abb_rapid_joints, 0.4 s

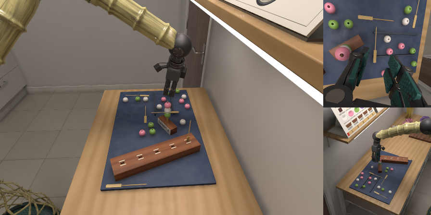R joints 137 13 -60 93 54 -67 -1, 596 -739 195, 23 20 -95, 97 8 25, 40. Torso joints 610. Base. Camera -141 -918 647, 77 23 -59, 29 -96 0
MoveAbsJ [136.6,13.3,-59.9,93.2,53.8,-67.2,-1.0], vmax, fine, tool0;
g_MoveTo 40.0;
Set_torso [609.6];
Set_base [0.0,0.0,0.0];

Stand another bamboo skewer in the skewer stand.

MoveAbsJ [127.9,8.1,-57.5,92.5,50.3,-60.0,-4.5], vmax, fine, tool0;
Set_torso [610.8];
Set_base [0.0,0.1,0.0];
